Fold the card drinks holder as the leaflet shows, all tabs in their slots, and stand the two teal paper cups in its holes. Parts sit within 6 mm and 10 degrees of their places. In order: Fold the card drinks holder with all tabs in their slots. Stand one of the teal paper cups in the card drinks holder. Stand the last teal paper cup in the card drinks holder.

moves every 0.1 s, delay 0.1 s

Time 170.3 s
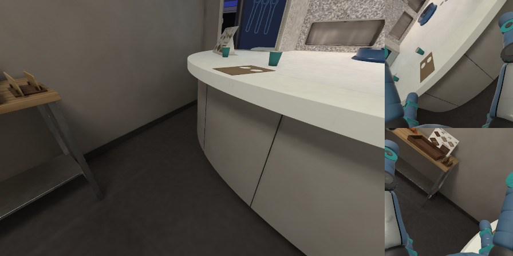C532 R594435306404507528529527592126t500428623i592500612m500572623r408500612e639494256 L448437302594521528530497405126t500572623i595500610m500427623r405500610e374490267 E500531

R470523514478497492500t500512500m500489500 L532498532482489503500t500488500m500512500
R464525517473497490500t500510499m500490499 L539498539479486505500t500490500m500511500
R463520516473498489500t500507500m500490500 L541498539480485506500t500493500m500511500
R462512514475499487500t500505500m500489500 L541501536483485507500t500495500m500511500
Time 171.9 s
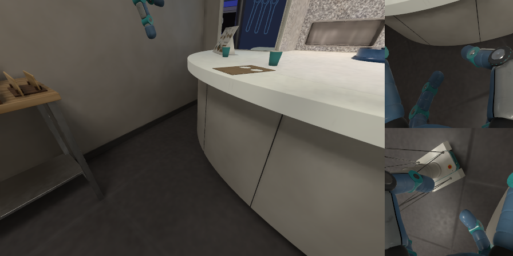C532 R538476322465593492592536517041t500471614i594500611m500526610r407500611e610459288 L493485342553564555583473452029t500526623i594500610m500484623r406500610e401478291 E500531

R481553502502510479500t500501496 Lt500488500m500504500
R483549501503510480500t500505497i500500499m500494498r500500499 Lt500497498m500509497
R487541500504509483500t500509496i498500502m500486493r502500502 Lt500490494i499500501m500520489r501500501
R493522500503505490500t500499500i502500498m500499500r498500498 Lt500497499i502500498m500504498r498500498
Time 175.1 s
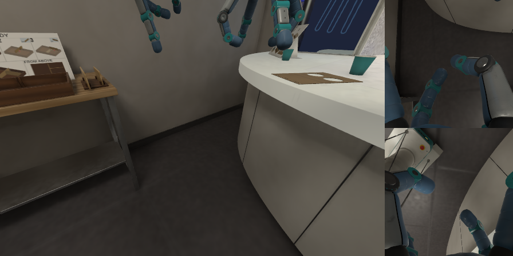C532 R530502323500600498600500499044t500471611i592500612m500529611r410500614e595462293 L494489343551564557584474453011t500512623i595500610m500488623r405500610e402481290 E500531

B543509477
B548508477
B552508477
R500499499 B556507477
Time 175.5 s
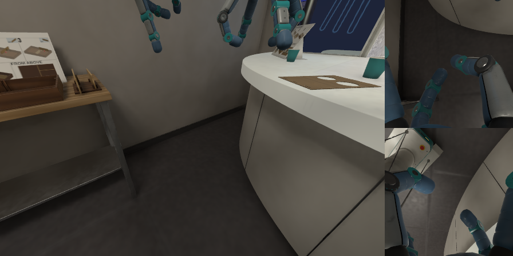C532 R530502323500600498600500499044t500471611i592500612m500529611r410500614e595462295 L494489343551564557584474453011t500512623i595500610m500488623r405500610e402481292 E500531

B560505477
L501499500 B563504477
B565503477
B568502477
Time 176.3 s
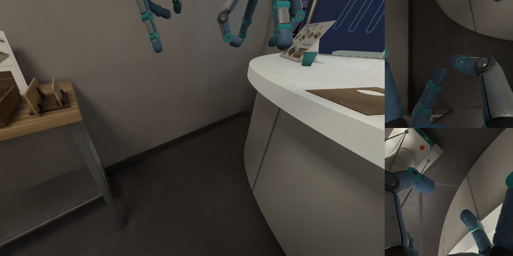C532 R530503323500600498600500499044t500471611i592500612m500529611r410500614e595462291 L494489343551564557584474453011t500512623i595500610m500488623r405500610e402480287 E500531

L499498498 B575496487
B574496490
B573495494
R500498498 B573495497
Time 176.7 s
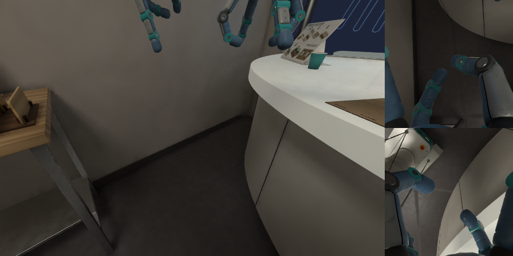C532 R530503323500600498600500499044t500471611i592500612m500529611r410500614e595462294 L494489342551564557584474453011t500512623i595500610m500488623r405500610e402480291 E500531

B571495502
B569496506
B567496508
B564496508
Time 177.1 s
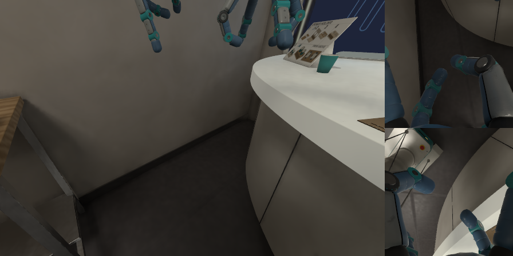C532 R530502323500600498600500499044t500471611i592500612m500529611r410500614e595462291 L494489342551564557584474453011t500512623i595500610m500488623r405500610e402480288 E500531

B561497509
B558497511
B555498512
B551498514
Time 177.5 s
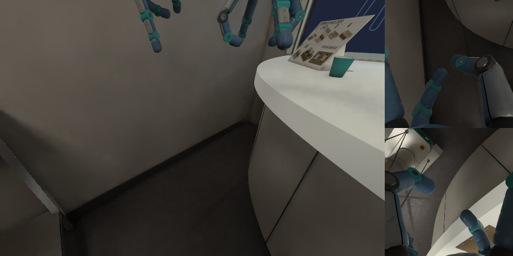C532 R530502323500600498600500499044t500471611i592500612m500529611r410500614e595462291 L494489342551564557584474453011t500512623i595500610m500488623r405500610e402480288 E500531

B546499514
B541499514
B537499514
B533500514
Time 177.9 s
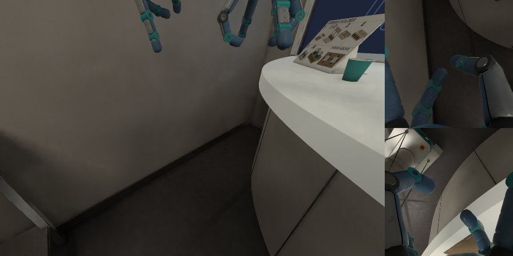C532 R530502323500600498600500499044t500471611i592500612m500529611r410500614e595462295 L494489342551564557584474453011t500512623i595500610m500488623r405500610e402480291 E500531

B527500514
B522500514
B516500512
B510501510
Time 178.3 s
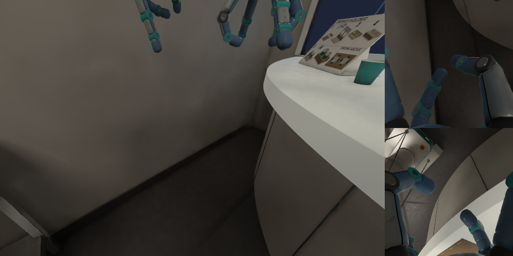C532 R530503323500600498600500499044t500471611i592500612m500529611r410500614e595462293 L494489342551564557584474453011t500512623i595500610m500488623r405500610e403480291 E500531

L500498498 B505501506
B502501501
B502501493
B503501484
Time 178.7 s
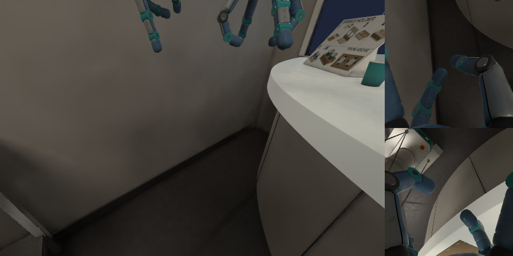C532 R530502323500600498600500499044t500471611i592500612m500529611r410500614e595462295 L494489342551564557584474453011t500512623i595500610m500488623r405500610e402481291 E500531

B504501474
R501499499 L501499499 B505500466
B507499462
B509497458
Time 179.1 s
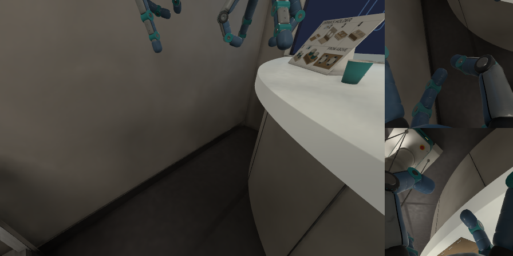C532 R530502323500600498600500499044t500471611i592500612m500529611r410500614e594462296 L494489342551564557584474453011t500512623i595500610m500488623r405500610e401481290 E500531

L501499501 B510496454
R501499501 L501499501500501500500 B511495450
B512492448
B513490447
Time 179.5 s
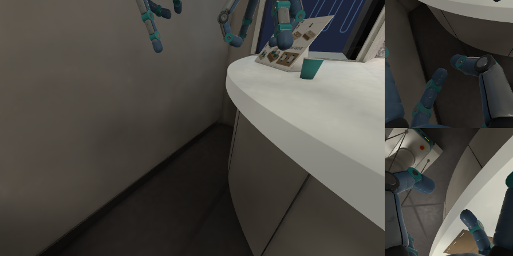C532 R530502323500600498600500499044t500471611i592500612m500529611r410500614e593462296 L494489343552564556584474452011t500512623i595500610m500488623r405500610e401481289 E500531

L501499500 B513488447
R501499499 B514485447
B515483446
B516480444
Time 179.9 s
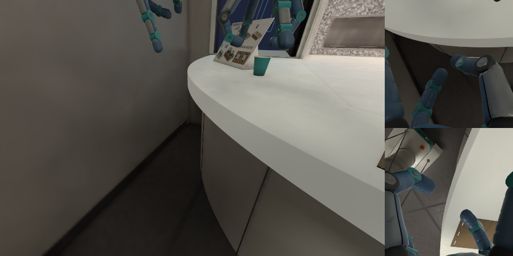C532 R531502323500600498600500499044t500471611i592500612m500529611r410500614e593462296 L494489343552564556584474452011t500512623i595500610m500488623r405500610e401481288 E500531

B515478441
L501499500 B515475440
B516472441
B516469441
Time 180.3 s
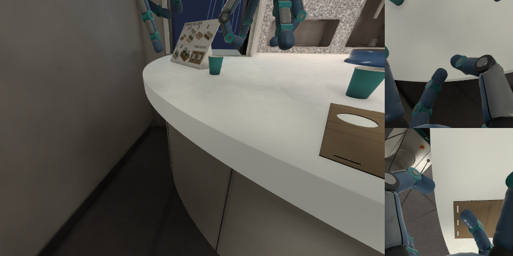C532 R531502323500600498600500499044t500471611i592500612m500529611r410500614e593462296 L494489343552564556584474452011t500512623i595500610m500488623r405500610e401481288 E500531

B515466439
R501499500 L501499499 B514463440
B514461443
B514457447
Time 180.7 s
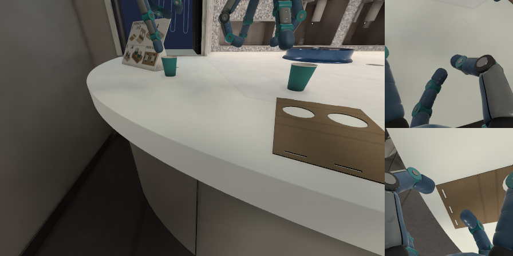C532 R531502323500600498600500499044t500471611i592500612m500529611r410500614e593462296 L494489343552564556584474452011t500512623i595500610m500488623r405500610e401481288 E500531

B514455449
B514452452
B515449457
B516447462
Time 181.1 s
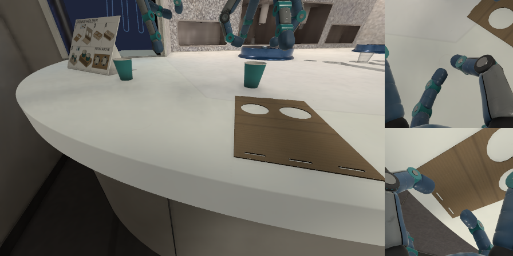C532 R531502323500600498600500499044t500471611i592500612m500529611r410500614e595462295 L494489343552564556584474452011t500512623i595500610m500488623r405500610e403481292 E500531

B517445466
B517444471
B516442477
B514441484
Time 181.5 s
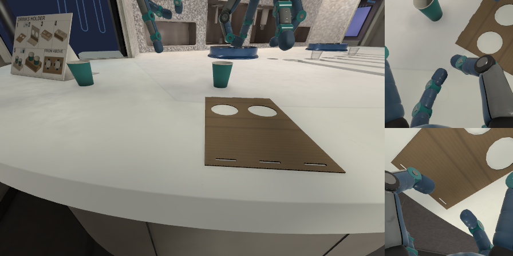C532 R531502323500600498600500499044t500471611i592500612m500529611r410500614e594462295 L494489343552564556584474452011t500512623i595500610m500488623r405500610e402481289 E500531

B512439490
B510438497
B508437504
L499498498 B507436511
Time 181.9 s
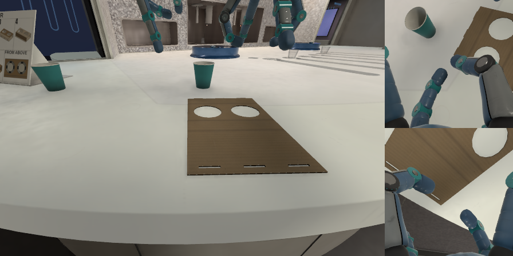C532 R531503323500600498600500499044t500471611i592500612m500529611r410500614e595462294 L494489343552564556584474452011t500512623i595500610m500488623r405500610e403481291 E500531

R499498498
L499498498500499500500
hold
hold
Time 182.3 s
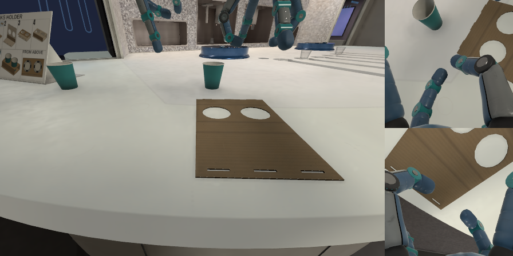C532 R530502323500600498600500499044t500471611i592500612m500529611r410500614e596462294 L494489343551564557584474453011t500512623i595500610m500488623r405500610e404480293 E500531

L505499500
hold
hold
L496499499
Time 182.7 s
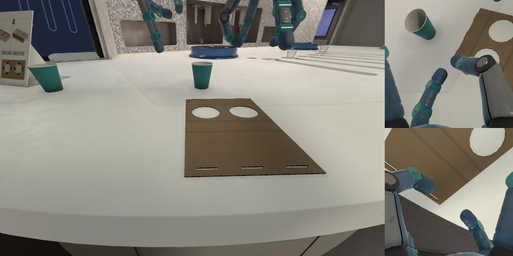C532 R531503323500600498600500499044t500471611i592500612m500529611r410500614e595462294 L494489343551564557584474453011t500512623i595500610m500488623r405500610e403481292 E500531

hold
hold
R501510509 L502513511 B501500497
R502523520 L503529525
